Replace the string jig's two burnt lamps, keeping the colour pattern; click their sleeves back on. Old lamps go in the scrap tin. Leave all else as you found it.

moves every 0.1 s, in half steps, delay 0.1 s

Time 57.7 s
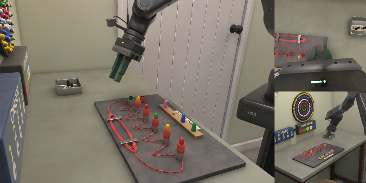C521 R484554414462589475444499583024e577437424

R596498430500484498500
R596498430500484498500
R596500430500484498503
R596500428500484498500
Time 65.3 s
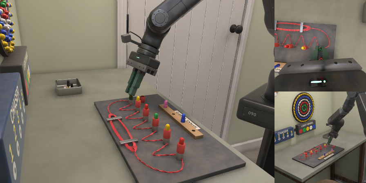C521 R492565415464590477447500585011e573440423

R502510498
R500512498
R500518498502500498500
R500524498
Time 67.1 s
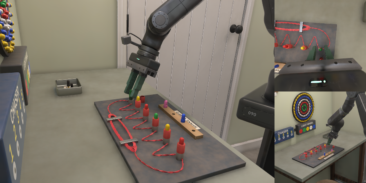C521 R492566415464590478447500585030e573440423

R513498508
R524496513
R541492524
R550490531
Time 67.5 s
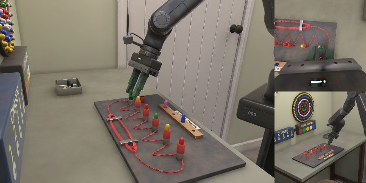C521 R496566417464590477447500585030e576438425

R547490527
R532494516
R517498508
hold
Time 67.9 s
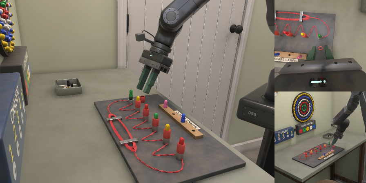C521 R504564422464590477447500585030e580436427

hold
hold
hold
R500506498
R498516498
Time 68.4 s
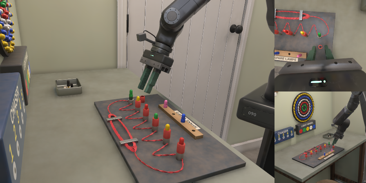C521 R504565422464590477447500585030e579436427

R497528496
R495532495
R497528496
R498520498
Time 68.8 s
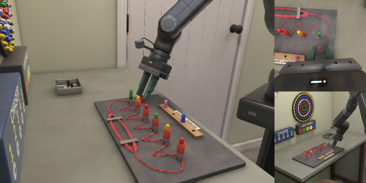C521 R502571421464591477447500585030e574439426

R500510498
hold
hold
R504498501500500500470
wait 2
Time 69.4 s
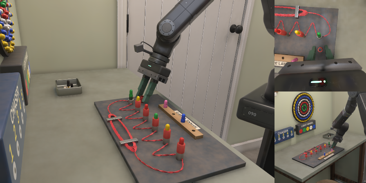C521 R502573421464591477447500585030e573440426

hold
hold
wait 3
R502486498
R502472498
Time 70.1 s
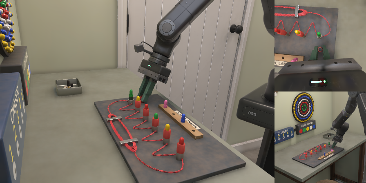C521 R502572421464591477447500585016e573440426

R500446498
R495430495
R474438482
R457462472
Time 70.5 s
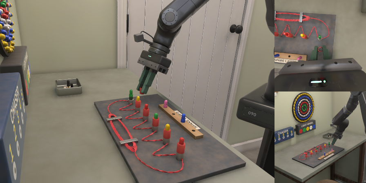C521 R501561420464591477447500585016e581435426

R457484472
R470494482
R487496490
R499498496
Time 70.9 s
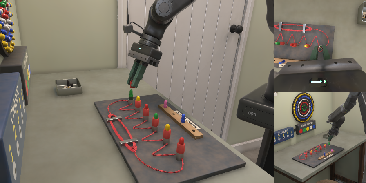C521 R493558415464591478447500585016e578437424

hold
hold
hold
R502508500
R502518500
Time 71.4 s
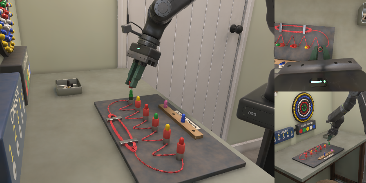C521 R493558415464591477447500585016e578437424

R502526500
R502528500
R502528500
R504522501
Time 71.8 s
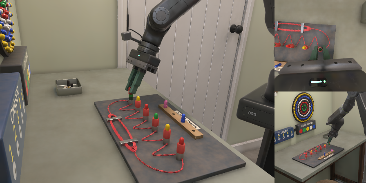C521 R492565415464591477447500585016e574440423

R504512501
hold
hold
hold
R502504500
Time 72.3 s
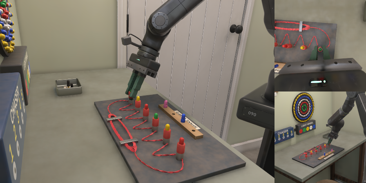C521 R493566415464591477447500585016e573441423

R502510500
R502514498
R500516498
R500522498500500498500
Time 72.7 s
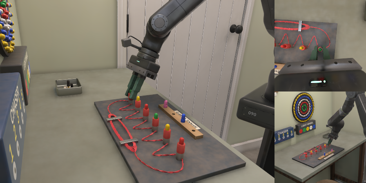C521 R492568415463590477447500585016e571442423

R499526496
R498526498
hold
R500514498
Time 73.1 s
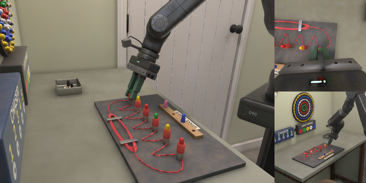C521 R493568415464590477447500585016e571442423

R502504498
R504498501500500500500
R504494501
R504492501
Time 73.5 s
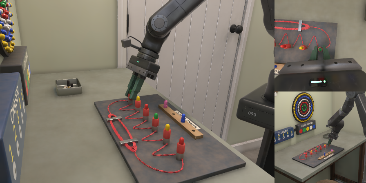C521 R493568415464590477447500585016e572442423

hold
hold
R504496501
R502498500500500502516
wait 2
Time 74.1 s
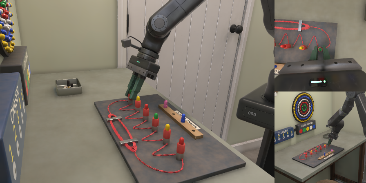C521 R493568415464590477447500585016e571441423

hold
R504498501
R506490501
R510478503
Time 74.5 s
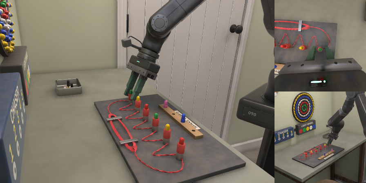C521 R493568415464590477447500585032e572441423

R517458508
R524440513500500500507
R532422518
R539416523500500500518
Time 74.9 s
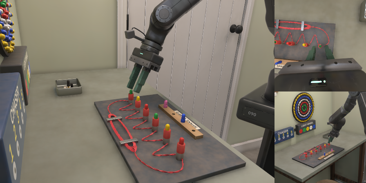C521 R496558417463590477447500585032e582434426

R545414526
R545416526500500500508
R543426524
R536436521
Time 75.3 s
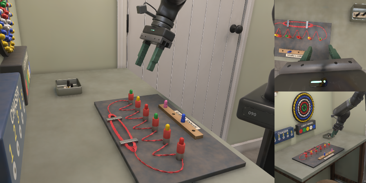C521 R505540423463590477447500585058e600426430

R524456513
R515474508
R508488503
R504494501500500500503
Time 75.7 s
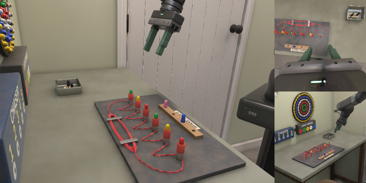C521 R510532426463590477447500585058e606424431

hold
hold
hold
hold
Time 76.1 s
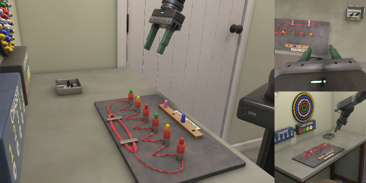C521 R510531426463590477447500585061e607424431

hold
hold
R500500500
hold
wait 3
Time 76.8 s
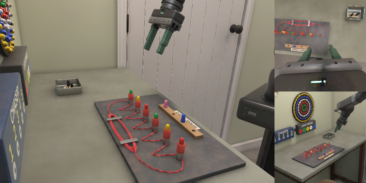C521 R510532426463590477447500585061e606424431

hold
hold
hold
hold
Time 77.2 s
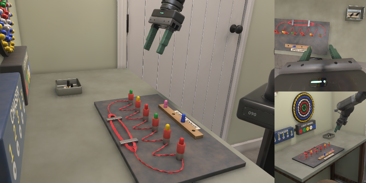C521 R510532426463590477447500585061e606424431

hold
hold
hold
hold
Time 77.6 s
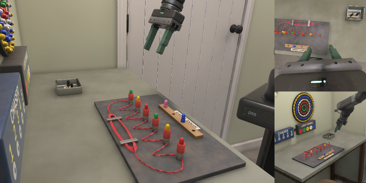C521 R510532426463590477447500585061e606424431

done
